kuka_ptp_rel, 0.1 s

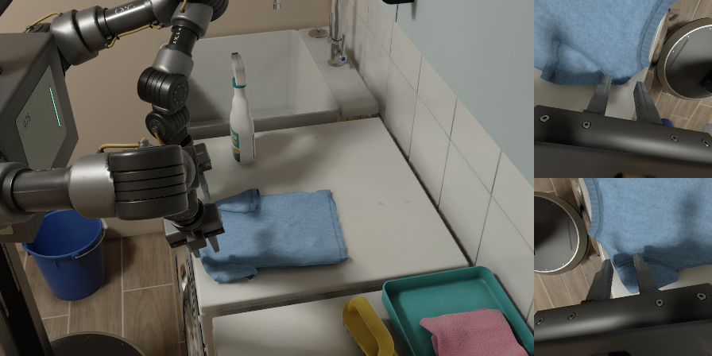R joints 110 19 -124 126 -40 -12 -94, 439 -78 50, 14 31 -94, 96 19 21, 31. L joints 111 7 -120 133 -59 -15 131, 405 92 50, 22 -6 -97, -96 -19 -20, 33. Torso joints 704. Base. Camera 613 -1078 995, -3 80 -61, 100 2 -3

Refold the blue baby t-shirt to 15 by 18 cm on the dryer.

R: PTP_REL {A1 1.07, A2 0.47, A3 0.60, A4 -0.06, A5 -0.43, A6 1.53, A7 1.25}
R: GRIP(36.7)
L: PTP_REL {A1 1.12, A2 0.29, A3 0.74, A4 0.16, A5 -0.17, A6 1.40, A7 -0.70}
L: GRIP(36.3)
